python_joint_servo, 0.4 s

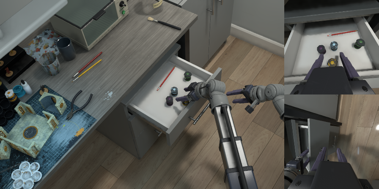R joints -11 73 87 28 -55 47, 717 55 61, 49 49 -72, -50 -51 -70, 36. L joints -2 94 119 -34 -62 55, 778 266 58, 48 48 -73, 70 -71 0, 55. Torso joints 233. Camera -120 398 1356, 58 3 -81, -11 -99 -12
right.servo_j([-0.194, 0.073, 0.087, 0.495, -0.953, 0.814])
right.gripper.move(0.036)
left.servo_j([-0.031, 0.094, 0.119, -0.598, -1.081, 0.963])
left.gripper.move(0.055)
torso.move(0.233)

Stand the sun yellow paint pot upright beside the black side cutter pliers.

left.servo_j([0.012, 0.107, 0.132, -0.392, -1.196, 0.842])
